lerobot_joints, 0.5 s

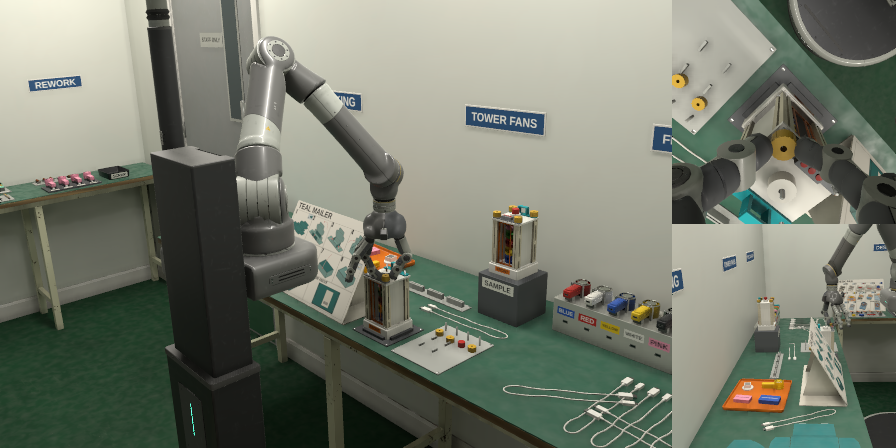R joints -54 40 -64 136 47 48 159, 427 -16 200, 0 0 -100, -68 73 0, 16, tips 0 -21 175, 30 95 176, 0 18 178, -30 94 177. Torso joints 865. Base. Camera -709 -1259 881, 59 75 -31, 78 -63 -4
{"j1.pos": -54.2, "j2.pos": 39.6, "j3.pos": -63.7, "j4.pos": 135.8, "j5.pos": 47.1, "j6.pos": 48.4, "j7.pos": 159.0, "grip.pos": 11, "thumb_x.pos": 0.0, "thumb_y.pos": -21.3, "thumb_z.pos": 175.4, "index_x.pos": 30.3, "index_y.pos": 95.1, "index_z.pos": 176.1, "middle_x.pos": 0.0, "middle_y.pos": 18.3, "middle_z.pos": 177.9, "ring_x.pos": -30.3, "ring_y.pos": 94.3, "ring_z.pos": 176.5, "t1.pos": 864.8, "forward.pos": 0.0, "left.pos": 0.0, "turn_left.pos": 0.0}

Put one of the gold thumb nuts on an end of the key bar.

{"j1.pos": -51.9, "j2.pos": 37.4, "j3.pos": -61.0, "j4.pos": 135.9, "j5.pos": 45.5, "j6.pos": 45.7, "j7.pos": 149.7, "grip.pos": 13, "thumb_x.pos": 0.0, "thumb_y.pos": -23.7, "thumb_z.pos": 175.4, "index_x.pos": 30.3, "index_y.pos": 94.7, "index_z.pos": 176.2, "middle_x.pos": 0.0, "middle_y.pos": 20.6, "middle_z.pos": 178.1, "ring_x.pos": -30.3, "ring_y.pos": 94.0, "ring_z.pos": 176.7, "t1.pos": 864.7, "forward.pos": -0.2, "left.pos": 0.0, "turn_left.pos": 0.0}
